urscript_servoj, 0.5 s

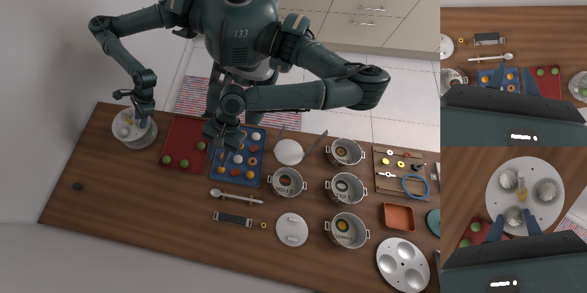R joints 91 47 -92 119 -119 94 100, 481 -214 129, 44 -24 -87, -49 -87 -1, 42. L joints 123 45 -109 111 -95 73 67, 511 175 245, 51 0 -86, -1 -100 0, 36. Torso joints 337. Base. Camera 660 306 833, -30 -23 -93, -48 88 -6
servoj([1.5900, 0.8244, -1.6036, 2.0715, -2.0847, 1.6338, 1.7464]) # right
rq_move(157) # right
servoj([2.1444, 0.7771, -1.8968, 1.9443, -1.6504, 1.2825, 1.1645]) # left
rq_move(171) # left
set_torso([0.337])
set_base([0.000, 0.000, 0.0000])

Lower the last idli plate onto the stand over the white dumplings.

servoj([1.6324, 0.8073, -1.5632, 2.0846, -2.0181, 1.6778, 1.7281]) # right
servoj([2.0869, 0.7717, -1.9487, 1.9641, -1.7497, 1.2588, 1.2954]) # left
rq_move(254) # left
set_torso([0.344])
set_base([0.000, 0.000, 0.0002])
